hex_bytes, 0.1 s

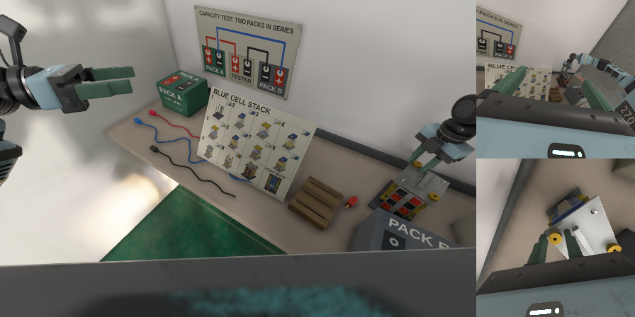R 572 487 400, -1 100 2, 26 2 -97, 34. L -208 180 352, 93 7 35, 36 -23 -90, 110. Base. Camera 635, 0 76 66, 100 0 0

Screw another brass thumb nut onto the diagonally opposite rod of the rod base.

8008008007FB7FE565B1A800800800800800800000800800800
